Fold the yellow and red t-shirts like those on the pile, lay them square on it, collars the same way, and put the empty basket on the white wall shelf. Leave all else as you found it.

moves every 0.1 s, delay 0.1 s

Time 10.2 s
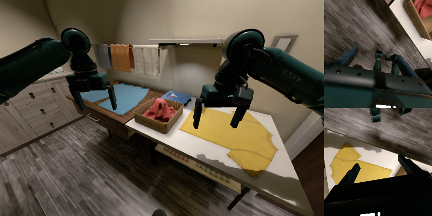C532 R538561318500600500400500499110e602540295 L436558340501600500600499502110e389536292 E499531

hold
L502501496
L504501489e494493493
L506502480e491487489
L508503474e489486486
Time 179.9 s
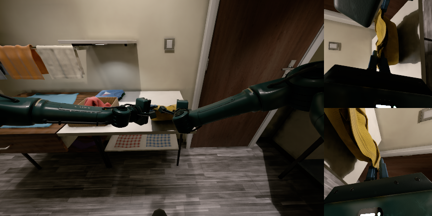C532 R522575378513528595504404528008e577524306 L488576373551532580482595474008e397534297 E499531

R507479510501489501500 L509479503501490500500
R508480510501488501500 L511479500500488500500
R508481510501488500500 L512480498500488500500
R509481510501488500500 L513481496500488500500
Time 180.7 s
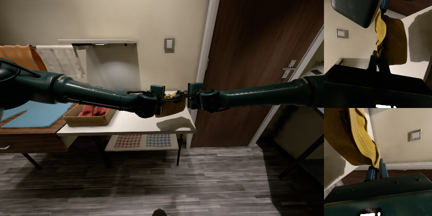C532 R529559387482527595496404526008e597521294 L498559372523530593491595471008e415521302 E499531

R509486507501487501500e519510488 L517487493501488500500
R509488506501487501500e516508489 L517489493501488500500
R509489504501488500500e513506490 L517490493500488500500
R508491502501488500500e510502491 L518490492500488500500
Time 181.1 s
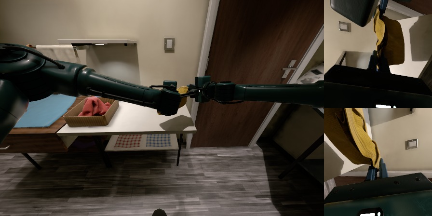C532 R533554389464526590492404525008e605525289 L506554369506530595496595470008e430517304 E499531

R509491501501488501500e507494490 L519491491501487500500
R511492501501488501500e503487491 L520492489501487500500
R510493499500488500500 L520494489500488501500
R509494498500489500500 L519494489500489501500
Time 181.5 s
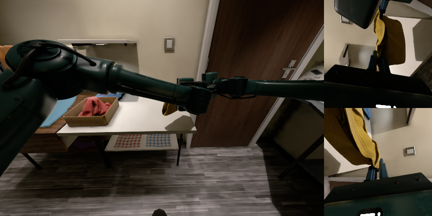C532 R537550390449525582488403522008e608523285 L514550365488529595501596471008e446516304 E499531

R509495497500490500500 L518495489500490500500e535501492
R508498497500492500500 L515497491501492500500e529501492
R506498498500494500500 L511498494501494500500
L506499497
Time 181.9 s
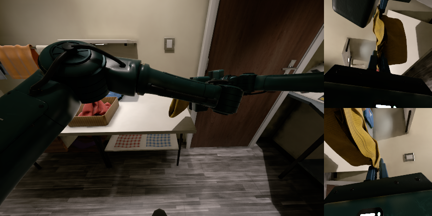C532 R541548389438525575486403520008e606516282 L521548361475528593504596472008e461516301 E499531

L502500499
hold
hold
hold
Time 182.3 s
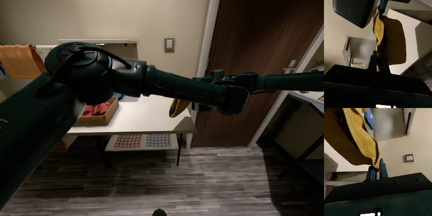C532 R541548389437525574485403520008e606516282 L522548360474528592504596472008e464517300 E499531

hold
hold
hold
hold
